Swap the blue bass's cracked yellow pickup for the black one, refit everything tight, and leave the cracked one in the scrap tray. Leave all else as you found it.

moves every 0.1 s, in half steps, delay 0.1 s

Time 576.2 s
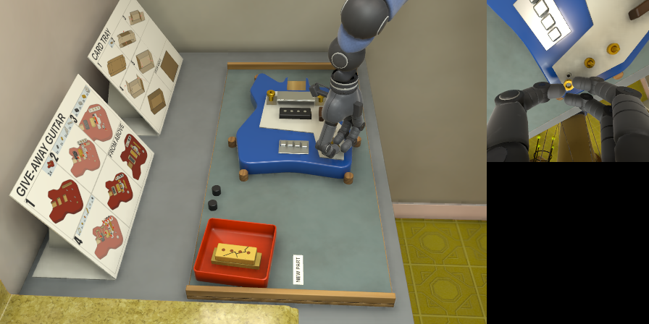C542 R545707495500600500569500572004t500484659i515516661m485505659e623579558

R492506506
R492506506500498500500
R494504504
R496502500
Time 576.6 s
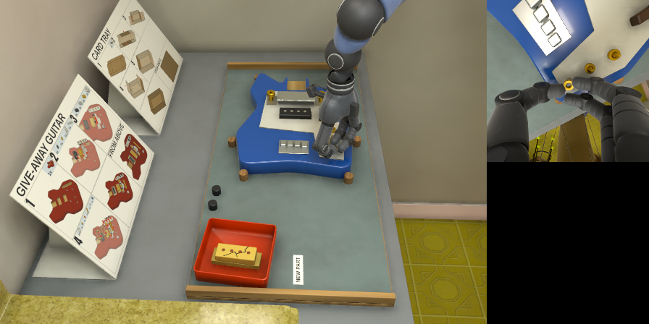C542 R543709496500600500568500573004t500484659i515516661m485505659e622580558

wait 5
R502498498
hold
hold
hold
R502498496
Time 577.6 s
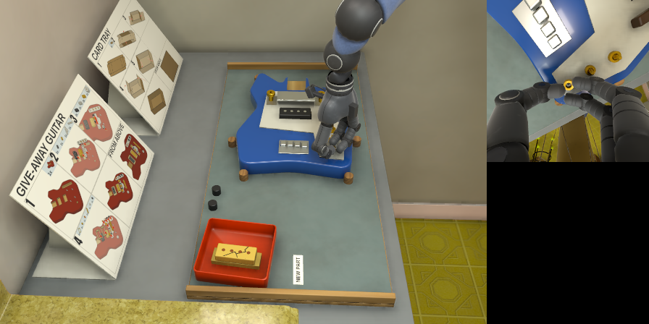C542 R543709496500600500568500573004t500484659i515516661m485505659e621580558

R502502496
R502506498
R502506498e499520510
R502498498e500504502
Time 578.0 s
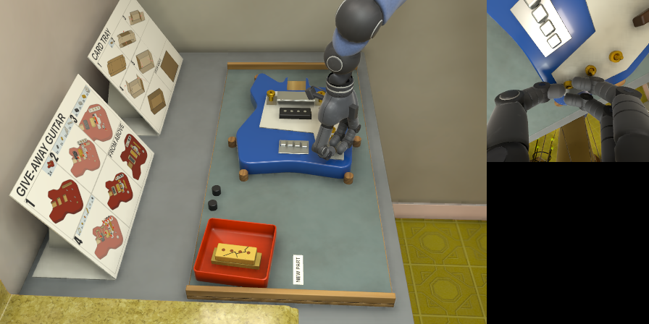C542 R543710496500600500568500573003t500485659i515516660m485505659e621582559

Re500498500
hold
R500498498
hold
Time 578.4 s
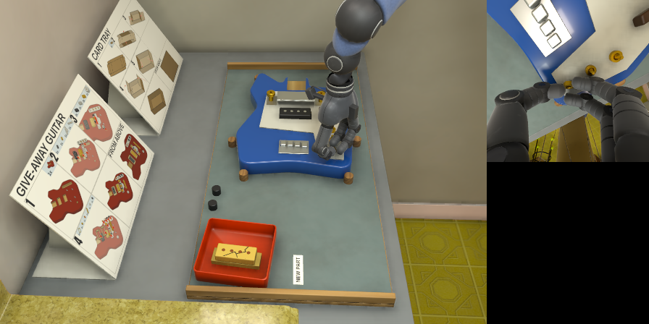C542 R543710496500600500568500573003t500484659i515515660m485505659e621581558

hold
hold
R502500498
R502504498
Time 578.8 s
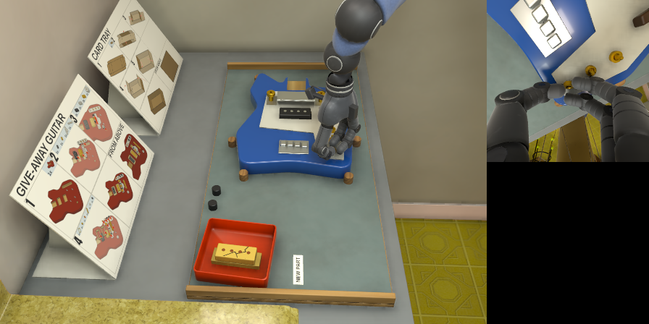C542 R543710496500600500568500573003t500484659i515515660m485505659e621581559

R502506498
R502498498
hold
hold
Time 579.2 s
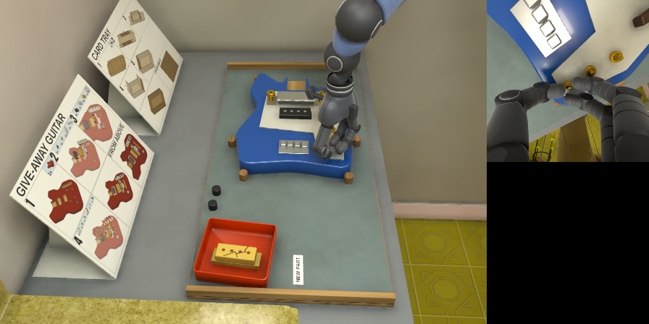C542 R543710496500600500568500573003t500484659i515515660m485505659e621581559

hold
hold
hold
Rt500503499i500495498
Rt500501499i500498499
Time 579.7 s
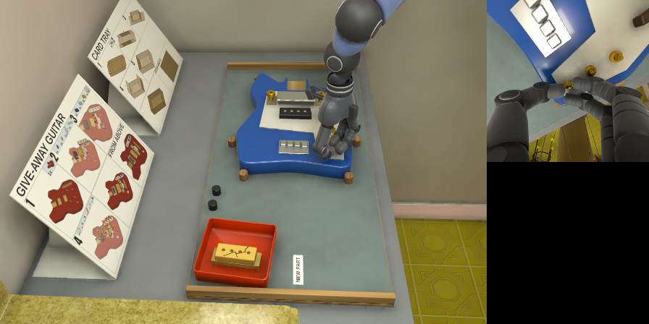C542 R543710496500600500568500573003t500484659i515515660m485505659e621581559

Rt500499500i500501500m500501500
Rt500498500i500503500m500503500
Rt500496500i500504500m500504500
R500496496t500493500i500507500m500511501
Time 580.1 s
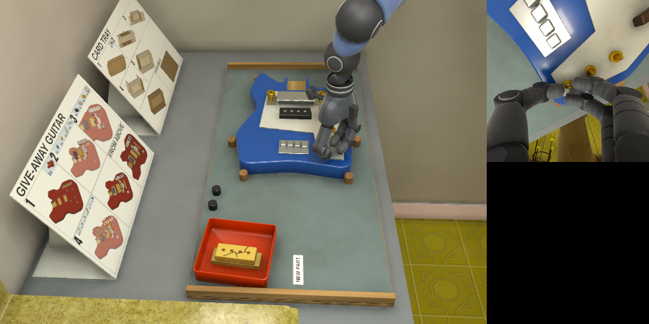C542 R543711496500600500568500573009t500481659i515518660m485507659e621581559

Rt500495499i500504500m500513501
Ri500502500m500511501
hold
Rt500501500
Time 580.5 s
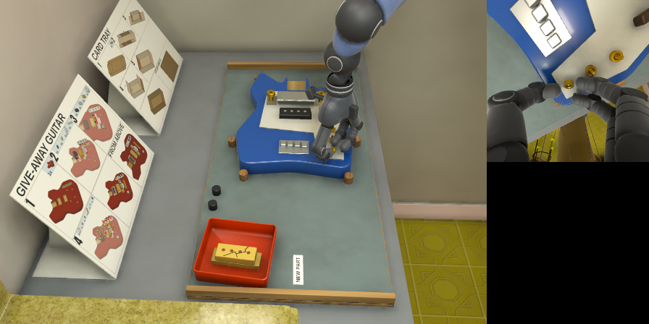C542 R543710496500600500568500573020t500477658i515521660m485519660e621581559

hold
Rm500501500
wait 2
R502502498
R502504500
R502502500
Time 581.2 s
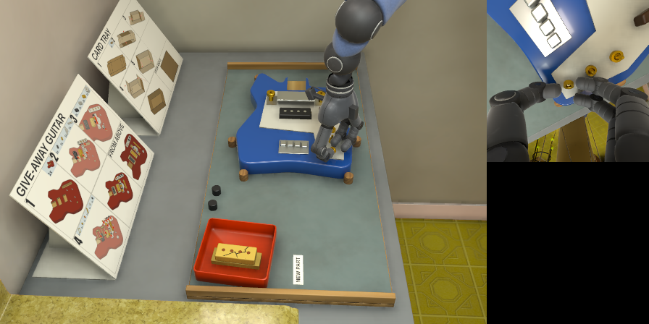C542 R543711496500600500568500573020t500478659i515521660m485520660e621582559

hold
R502498496
hold
Rt500504500i500496500m500496500
Rt500505500i500495500m500495500
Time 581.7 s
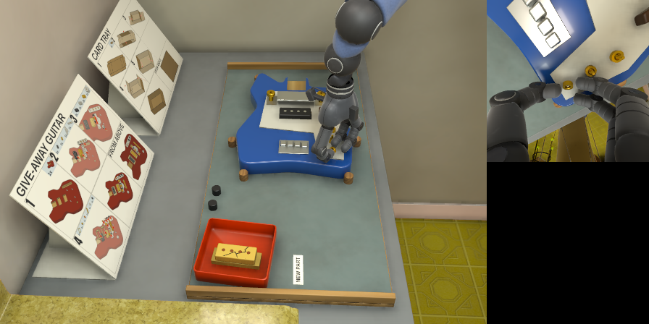C542 R543711496500600500568500573020t500478658i515521660m485520660e621582559

Ri500495500
Rt500503500i500495500m500495500
Rt500498500i500495500m500495500
Ri500495500m500495500
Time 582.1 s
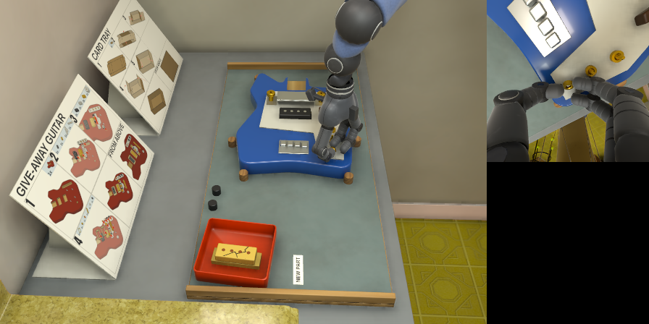C542 R543711496500600500568500573010t500483659i515516660m485515660e621582559

Ri500500499m500495500
Ri500501499m500495500
Rt500501500i500499499m500501500
Rt500503499i500496499m500500499
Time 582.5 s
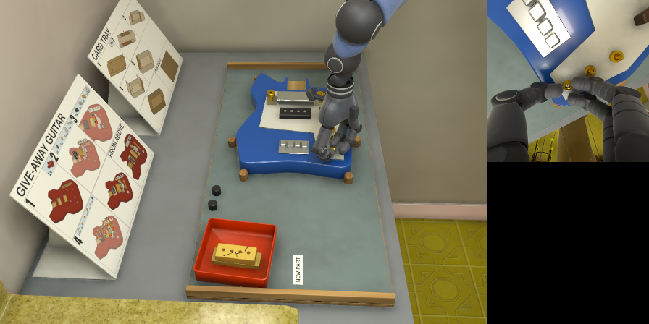C542 R543711496500600500568500573009t500481659i515515660m485509660e621582559

Rt500505498i500494499m500499499
Rt500506497i500494497m500497498
Ri500494497
Ri500493497m500497499
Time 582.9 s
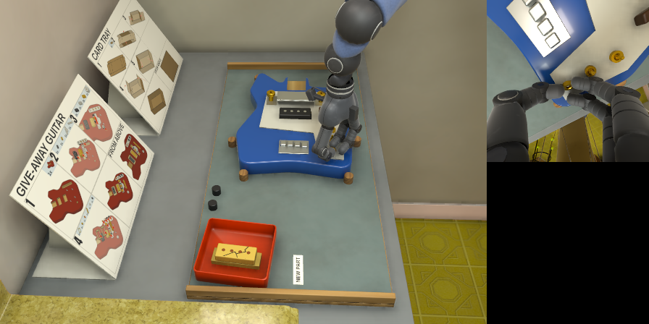C542 R543711496500600500568500573005t500484657i515514660m485508658e621582559

Rt500504499
Rt500503499m500499500
Rt500501500i500495498m500501501
R500496498500502500500m500502501
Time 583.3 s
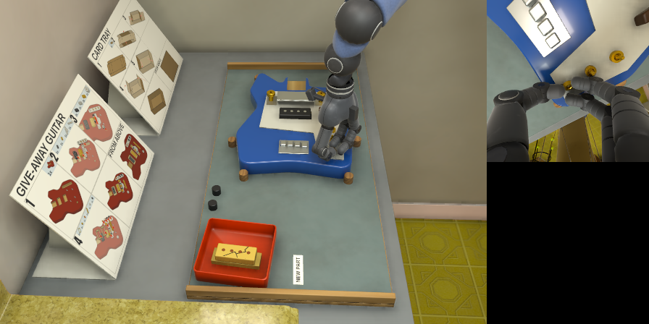C542 R543711496500600500568500573004t500484658i515514661m485506658e621582559

R500496496500510500500
R498498496500524500500
R496498496502552500500
R496498494502580500500t500502499i500494497e494514504
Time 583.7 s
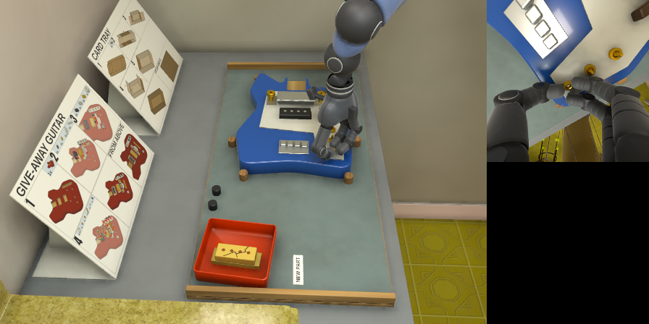C542 R543711496500600500582500557005t500484658i515514661m485508659e621583559

R494498494502594500500i500493497m500499500
R494498496502596500500t500503498i500493496m500498499
R494498496500596500500t500504498i500492496e496518508
R494498498500594500500m500498499
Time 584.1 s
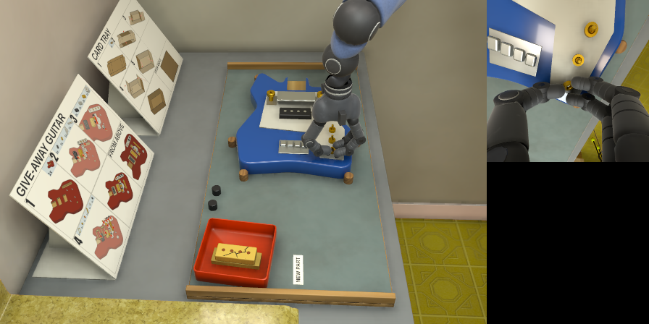C542 R542711496500600500600500490004t500484658i515514661m485507658e619586560

R494498498502596500500
R494498500502598498500e494520506
R494496502500600500500
R496496502500600500500e502518508
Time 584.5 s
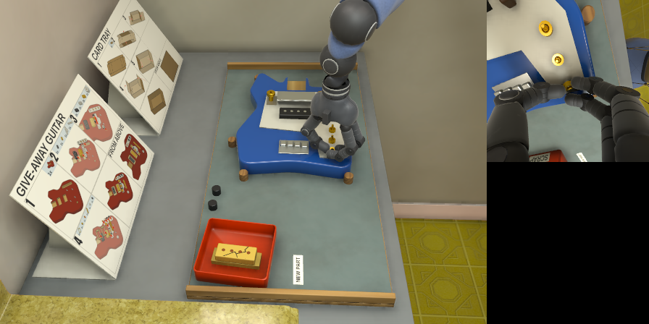C542 R540711496500600500567500426003t500485658i515514661m485506658e619590562

R498498502502590500500t500502499i500494497
R498498500502564498500t500501500i500499500
R500498500500532500500t500499500i500501500m500501500
R502498500500500500500t500497500i500503500m500503500
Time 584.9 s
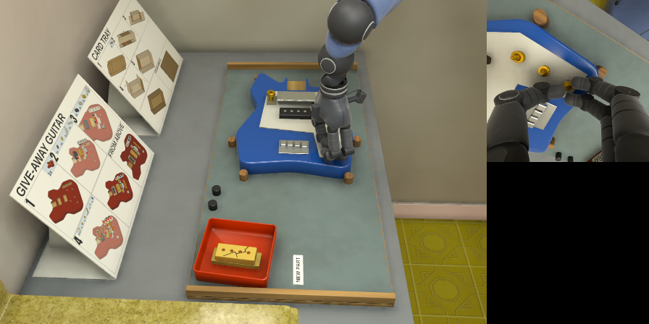C542 R540711497500600500526500403003t500484658i515514661m485506658e619592563

R504498496500472500500t500496500i500504500m500505500
R502498494500440500500t500494500i500505500m500508501e500490496
R504498492500414500500t500497500i500503499m500510501
R504496492500406500500t500499500m500508502e502486496
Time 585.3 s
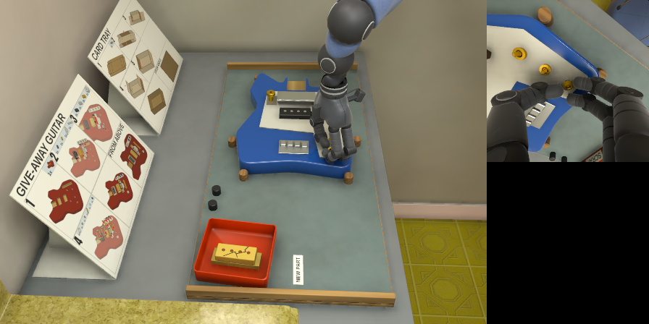C542 R540711497500600500553500415014t500479658i515519661m485511658e618590562

R506496494498404500500m500506501e504488496
R508496496498404500500m500503501
R508498496500404502500e506490498
R506498496500404502500e504486496
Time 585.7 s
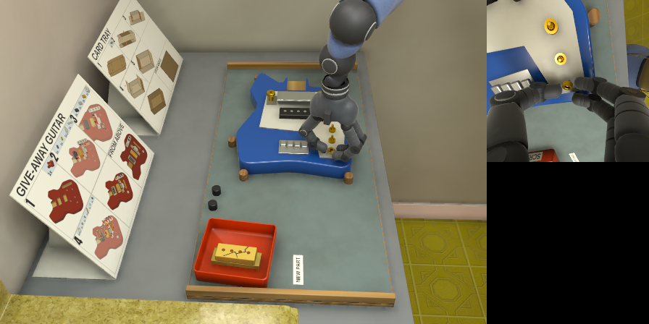C542 R541711496500600500596500472017t500479658i515519660m485518660e619587560

R506496498500404500500
R508496500500404500500e506490498
R508498500498404500500e508488498
R506496500498414500500t500505500i500495500m500495500e508490498
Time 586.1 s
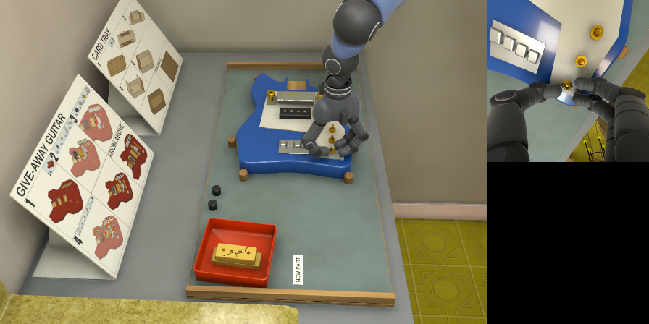C542 R543711496500600500590500543017t500479658i515519660m485519660e620583559

R504496500500444500500
R502498498500472502500i500495500
R500498498500490502500t500500501i500495500m500495500
R500498498500498500500t500498500i500499500m500495500
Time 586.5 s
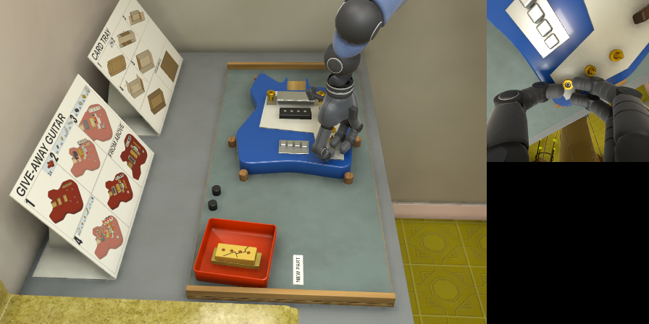C542 R543711496499600500569501573009t500483659i515515661m485514660e621582559

hold
Rm500495500
R500498496500502500500t500502500i500498499m500500499
R500498496500512500500t500504499i500496498m500500499
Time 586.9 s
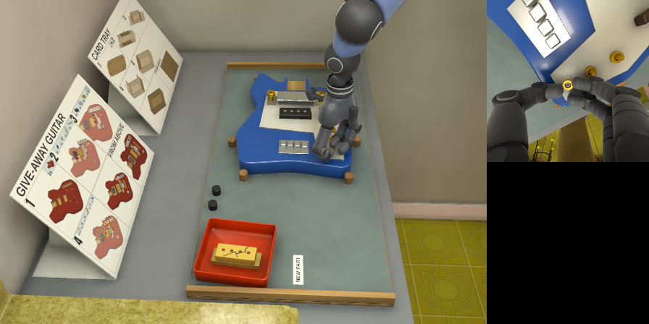C542 R543711496500600500569500573008t500481658i515515660m485509660e621582559

R500498496500528500500
R498498496502558500500t500503498i500495498m500499499e496510504
R496498494502584500500t500504498
R496498496502594500500i500494498m500498500e494518506
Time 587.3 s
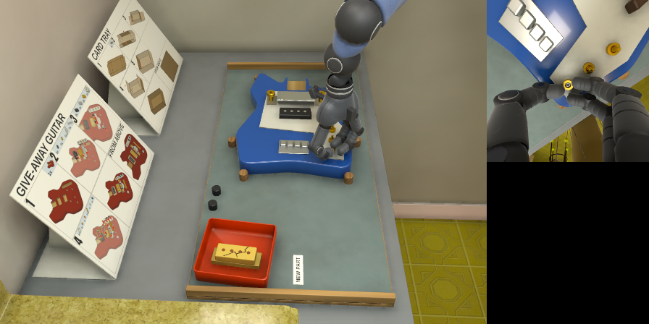C542 R542711496499600500592500539006t500484658i515515660m485509658e620584560

R496498496500596500500m500498500
R494498498500596500500t500505497i500493497e496518508
R494498498500594498500t500506497m500498499
R496498498502594498500i500492497m500498499
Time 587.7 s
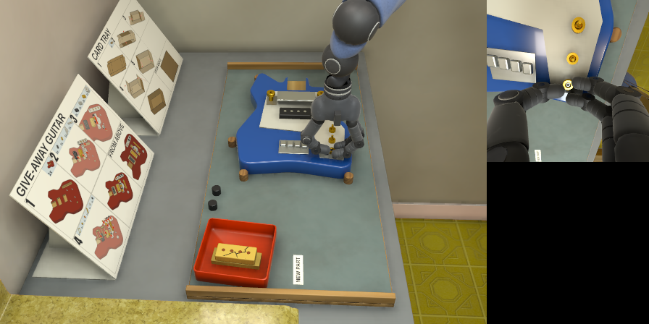C542 R541711496500600500597500478005t500484658i515515661m485507658e619587561

R496498500502598500500e498520508
R496498500502600500500
R498498502500600500500e501520510
R498498502500586500500t500504498i500496498
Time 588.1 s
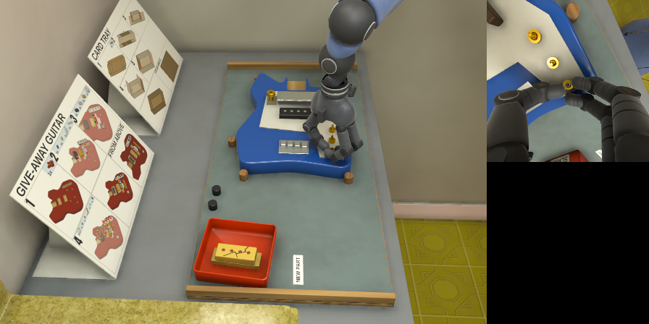C542 R540711497500600501557500418004t500484659i515515661m485506658e618591562

R500498500500558500500t500501500i500499500
R500498498500526500500t500499500i500502500m500502500
R500498496500496500500t500497500i500503500m500503500
R502498494500464500500t500496500i500505500m500505501e498494496
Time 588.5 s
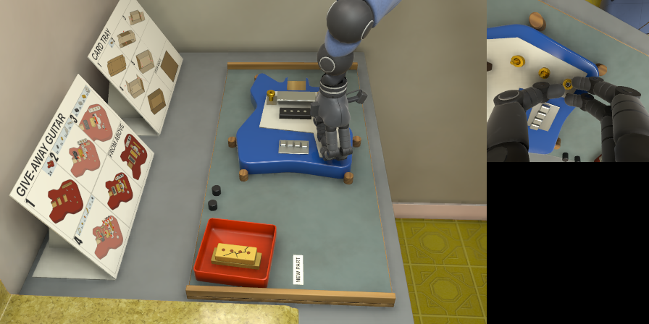C542 R540711497500600500527500404006t500483659i515516661m485507658e618592563

R504498494500432500500t500495500i500505500m500509501
R504496494500412502500t500498499i500502499m500510501e502488494
R504496494500404502500t500499500m500508501
R506496494500404500500t500501500m500505501e502488496
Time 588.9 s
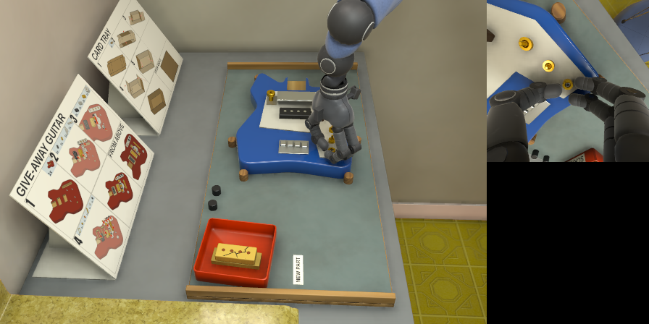C542 R540711496500600500571500429016t500479658i515520661m485515659e619589561

R508498494500406500500
R508498496498404500500m500501501e506488498
R508498498498404500500e508486498
R506496498500406502500e508488498
